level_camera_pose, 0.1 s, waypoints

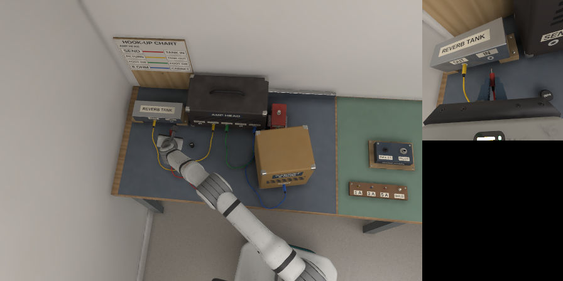R -344 1550 620, -16 72 68, 95 30 -10, 11. Base. Camera 1609, -9 93 35, 100 10 0
R414888405484572568595530490011 B500500500

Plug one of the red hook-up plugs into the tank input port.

R414888408484572568595530490000
